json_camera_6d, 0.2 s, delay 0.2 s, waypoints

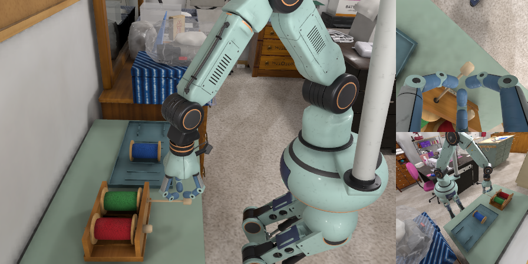R -47 170 820, -5 85 53, 20 52 -83, 14, tips 0 -15 132, 12 8 132, -13 8 132. Camera 659, 5 -85 -52
{"arm": {"position": [-0.047, 0.170, 0.820], "rotation": [0.979, -0.065, 0.194, 0.199, 0.523, -0.829], "gripper": 0.014, "thumb": [0.000, -0.015, 0.132], "index": [0.012, 0.008, 0.132], "middle": [-0.013, 0.008, 0.132]}}

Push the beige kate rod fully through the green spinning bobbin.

{"arm": {"position": [-0.007, 0.170, 0.824], "rotation": [0.882, -0.201, 0.426, 0.467, 0.485, -0.739], "gripper": 0.012, "thumb": [0.000, -0.013, 0.131], "index": [0.011, 0.006, 0.131], "middle": [-0.011, 0.007, 0.131]}}
